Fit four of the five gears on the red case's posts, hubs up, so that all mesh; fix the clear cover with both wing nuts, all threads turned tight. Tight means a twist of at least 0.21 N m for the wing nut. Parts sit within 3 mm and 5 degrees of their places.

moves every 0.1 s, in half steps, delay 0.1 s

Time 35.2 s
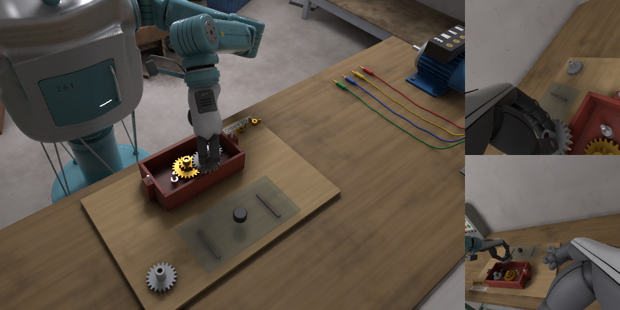C548 R400588371561556556555521419096t515488623i521606624m504606625e317618361 L489634372500600497472503596009t515468624i523445625m506442625e512618455

L430514496500510500500
L452518496
L476516499
L491510498
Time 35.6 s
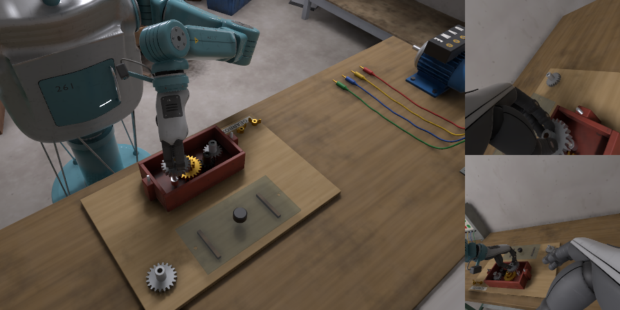C548 R400588371561556556555521419096t515488623i521606624m504606625e317618361 L478637371500600498476503597009t515468624i523445625m506442625e510620451

hold
hold
hold
L500500500
L498504499502496501500
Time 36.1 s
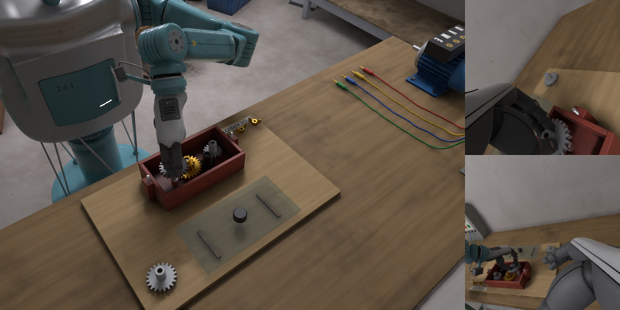C548 R400588371561556556555521419096t515488623i521606624m504606625e317618361 L478638371500600498476502597009t515468624i523445625m506442625e510620451

L498506499502494501500
L497508498500492500500
L498508499500494500500
L498508499
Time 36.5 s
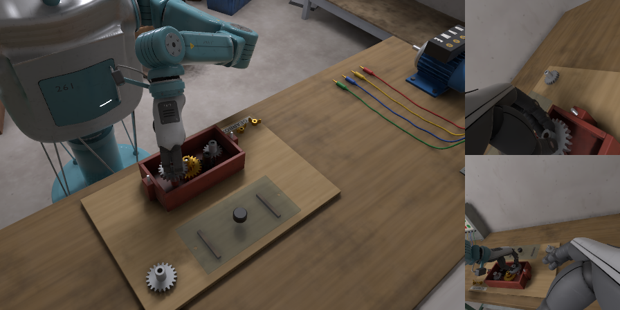C548 R400588371561556556555521419096t515488623i521606624m504606625e317618361 L477640371500600498472502596009t515468624i523445625m506442625e509621450

L500510500
L499510502
L502510501
L500510500
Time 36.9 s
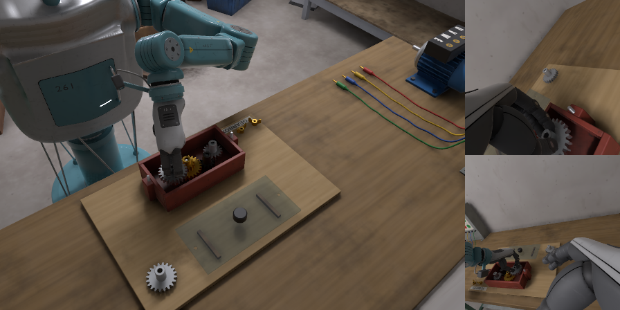C548 R400588371561556556555521419096t515488623i521606624m504606625e317618361 L477642371500600498472502596009t515468624i523445625m506442625e509622451

L500510500
L500510500
L500510500
L500510500
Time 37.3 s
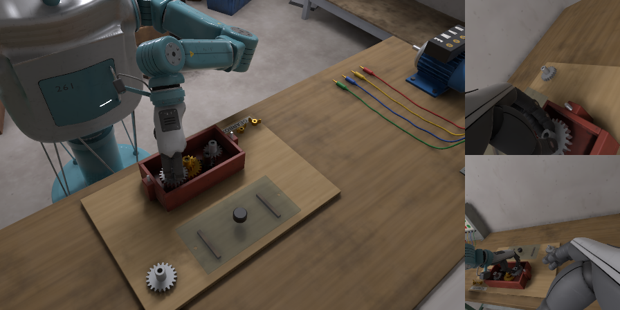C548 R400588371561556556555521419096t515488623i521606624m504606625e317618361 L478644371500600498472502596009t515468624i523445625m506442625e509624451

L500508500
L500508500
L500508500
L500498500
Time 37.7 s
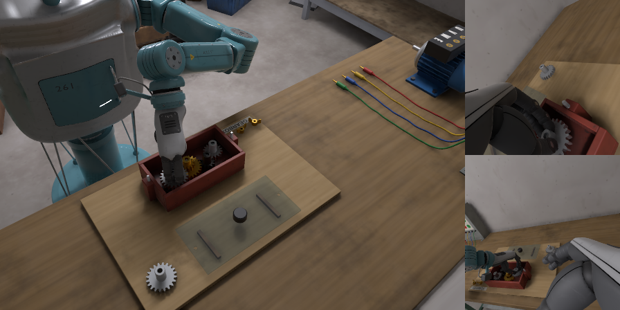C548 R400588371561556556555521419096t515488623i521606624m504606625e317618361 L478646371500600498472502596009t514468624i523445625m506442625e509625451

L500498500
hold
hold
hold
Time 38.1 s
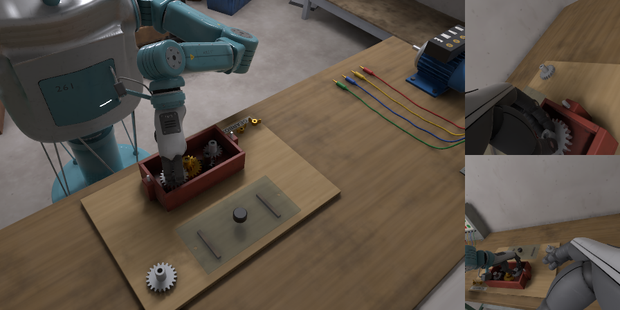C548 R400588371561556556555521419096t515488623i521606624m504606625e317618361 L478646371500600498472502596009t514468624i523445625m506442625e509625451

hold
Lt500489497i499505498
Lt500495499i500502499m500503499
L500496500t500501500i500499500m500499500
L500494500
L500480500t500501500i500498500m500498500
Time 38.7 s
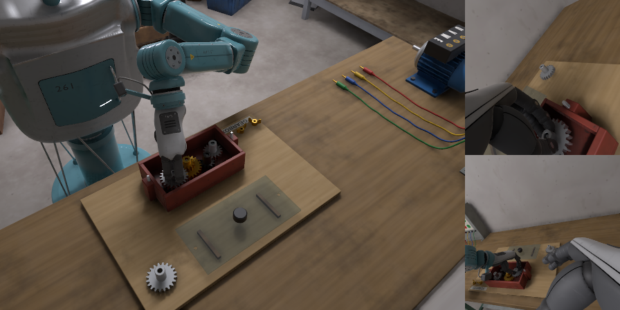C548 R400588371561556556555521419096t515488623i521606624m504606625e317618361 L478645371500600498472502596012t514470624i524444625m506441625e509624451

L503462500t500502500i500498500m500498500
L517448491498496506500t500504500i500494500m500495500
L535446481495490514500t501510500i500486500m500489500
L558466471491486521500t501514500i500482500m500485500
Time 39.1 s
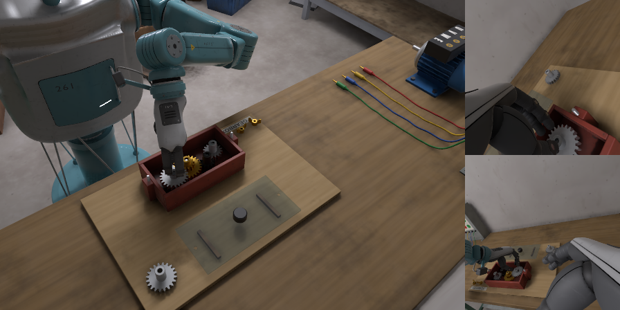C548 R400588371561556556555521419096t515488623i521606624m504606625e317618361 L480637369497600497470502595020t514473624i524439625m506437625e509620450

L574490463488482526500t501514500i500484500m501485500
L580504458486480527500t500508500i500490500
L577508459485480529500t500503500
L576506460485480529500
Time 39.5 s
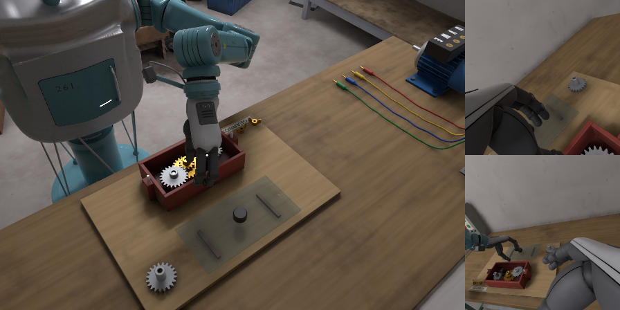C548 R400588371561556556555521419096t515488623i521606624m504606625e317618361 L495634361478597487457503590051t515487624i524421625m506420625e510623452

L576508460486480527500
L569512463485480526500
L560516468486482525500
L539522479491486518500e500510503
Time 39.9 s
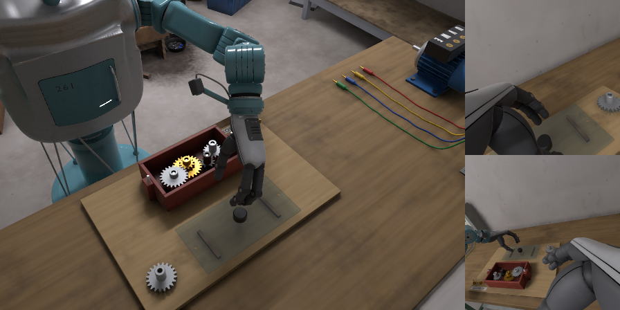C548 R400588371561556556555521419096t515488623i521606624m504606625e317618361 L510636352461588473444501583052t515487624i524420625m507420625e509626451

L515522491494492511500
L504514498496496505500
hold
hold
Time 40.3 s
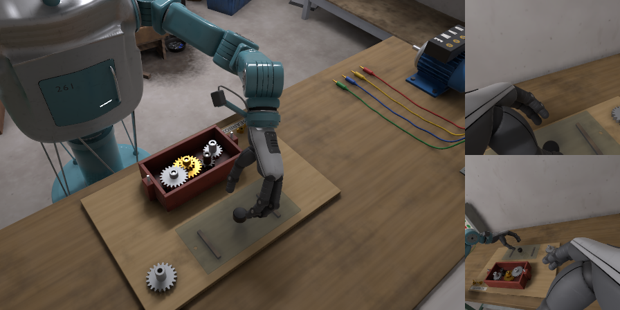C548 R400588371561556556555521419096t515488623i521606624m504606625e317618361 L513639350456584467439499580052t515487624i524420625m507420625e510627452

hold
L500512500500498500500t500494500i500505500m500505500
L500528500
L500540500498498499500t500494500i500505500m500505500
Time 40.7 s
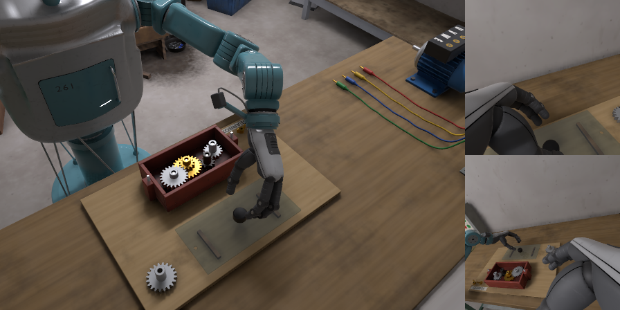C548 R400588371561556556555521419096t515488623i521606624m504606625e317618361 L513642350457584467439500579044t515483624i524423625m507423625e510629453

L502544501t500496500i500505500m500505500
L502538501t500496500i500504500m500505500
L500528500t500497500i500504500m500505500
Lt500496500i500504500m500505500
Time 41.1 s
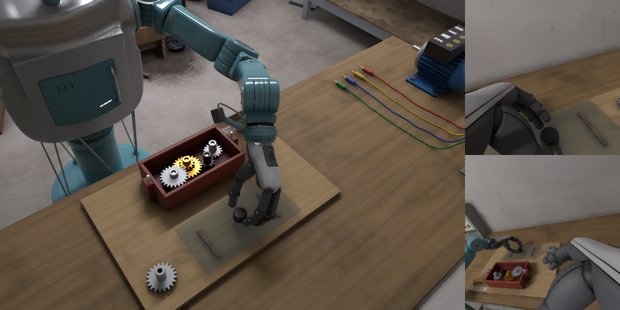C548 R400588371561556556555521419096t515488623i521606624m504606625e317618361 L513650350457584466438501579034t515478624i524429625m507429625e510634454

L500504500t500496500i500504500m500505500
Lt500496500i500504500m500505500
Lt500496500i500504500m500505500
Lt500496500i500504500m500505500
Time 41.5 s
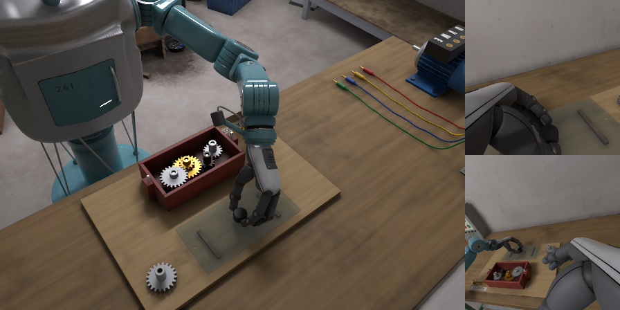C548 R400588371561556556555521419096t515488623i521606624m504606625e317618361 L513650350457584466438500579025t515474624i524434625m507435625e510634454

Lt500501500i500504500m500499500
Lt500499500i501500500m500501500
Lt500492498i500502499m500504498
Lt501486497i499504499m499507498
hold
Li499505499
hold
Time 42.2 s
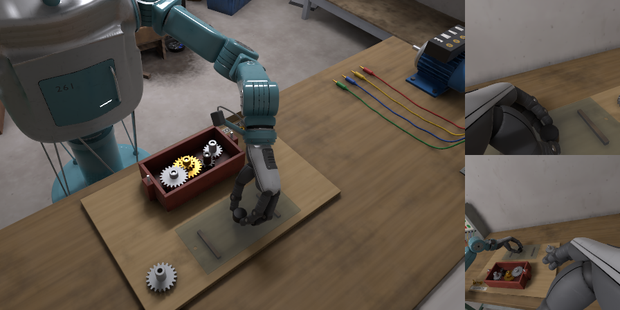C548 R400588371561556556555521419096t515488623i521606624m504606625e317618361 L513650350457584466438501579022t515473624i524435625m506436625e510634454

Lt501488497i499506498
L500490500m500506497
L500478500t501487496
L499454502t501486496m500507497
L495434506i499506498
